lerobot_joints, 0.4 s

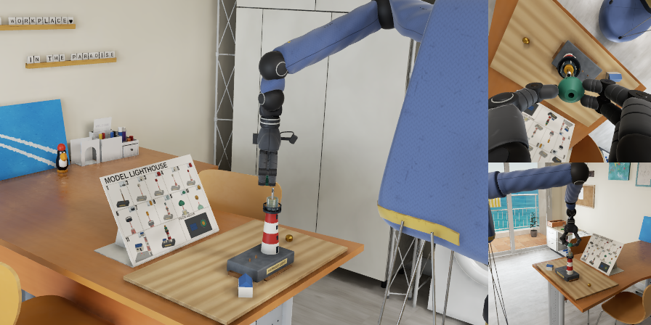R joints 103 32 -119 108 -66 3 35, 719 -149 284, 0 0 -100, -64 77 0, 36, tips 0 -29 158, 15 29 160, -15 29 159. Torso joints 857. Base. Camera -431 1226 834, 65 -71 -26, -73 -68 4
{"j1.pos": 103.2, "j2.pos": 31.8, "j3.pos": -119.2, "j4.pos": 108.5, "j5.pos": -65.6, "j6.pos": 3.4, "j7.pos": 34.6, "grip.pos": 24, "thumb_x.pos": 0.0, "thumb_y.pos": -29.5, "thumb_z.pos": 158.4, "index_x.pos": 15.2, "index_y.pos": 29.4, "index_z.pos": 159.9, "middle_x.pos": -15.2, "middle_y.pos": 29.5, "middle_z.pos": 159.4, "t1.pos": 857.3, "forward.pos": 0.0, "left.pos": 0.0, "turn_left.pos": 0.0}

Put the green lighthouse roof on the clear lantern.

{"j1.pos": 102.9, "j2.pos": 33.5, "j3.pos": -119.7, "j4.pos": 109.9, "j5.pos": -65.7, "j6.pos": 2.7, "j7.pos": 34.2, "grip.pos": 14, "thumb_x.pos": 0.0, "thumb_y.pos": -22.6, "thumb_z.pos": 156.0, "index_x.pos": 15.2, "index_y.pos": 23.8, "index_z.pos": 158.4, "middle_x.pos": -15.2, "middle_y.pos": 25.3, "middle_z.pos": 158.2, "t1.pos": 857.6, "forward.pos": 0.0, "left.pos": 0.0, "turn_left.pos": 0.0}
